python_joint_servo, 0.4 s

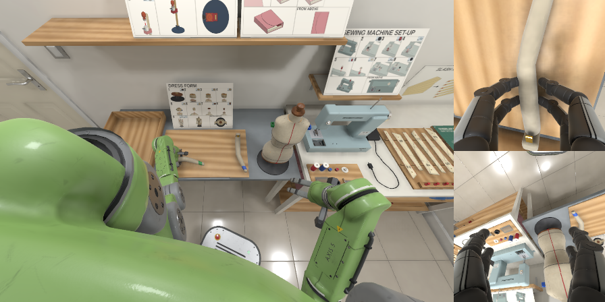R joints -5 -56 70 115 127 136 43, 371 -180 1101, 38 0 -93, 0 100 0, 126, tips 18 -74 147, 18 74 147, -18 74 147, -18 -74 147. L joints 44 -6 33 53 28 -81 -1, 410 493 789, 20 10 -98, -91 -35 -22, 24, tips 18 21 146, 18 -19 146, -18 -20 146, -18 22 146. Torso joints 833. Base. Camera 94 28 1664, 48 21 -85, 40 -92 0
right.servo_j([-0.084, -0.983, 1.226, 2.005, 2.220, 2.372, 0.750])
right.gripper.move(0.126)
right.move_thumb(0.018, -0.074, 0.147)
right.move_index(0.018, 0.074, 0.147)
right.move_middle(-0.018, 0.074, 0.147)
right.move_ring(-0.018, -0.074, 0.147)
left.servo_j([0.770, -0.097, 0.582, 0.925, 0.481, -1.422, -0.013])
left.gripper.move(0.024)
left.move_thumb(0.018, 0.021, 0.146)
left.move_index(0.018, -0.019, 0.146)
left.move_middle(-0.018, -0.020, 0.146)
left.move_ring(-0.018, 0.022, 0.146)
torso.move(0.833)
base.move(0.000, 0.000, 0.000)

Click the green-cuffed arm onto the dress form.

right.servo_j([-0.156, -0.962, 1.297, 1.914, 2.170, 2.423, 0.720])
right.gripper.move(0.121)
right.move_thumb(0.018, -0.066, 0.147)
right.move_index(0.018, 0.066, 0.147)
right.move_middle(-0.018, 0.066, 0.147)
right.move_ring(-0.018, -0.066, 0.147)
left.servo_j([0.767, -0.129, 0.627, 0.959, 0.501, -1.476, 0.009])
left.gripper.move(0.009)
left.move_thumb(0.018, -0.005, 0.133)
left.move_index(0.018, 0.018, 0.125)
left.move_middle(-0.018, 0.017, 0.126)
left.move_ring(-0.018, -0.015, 0.126)
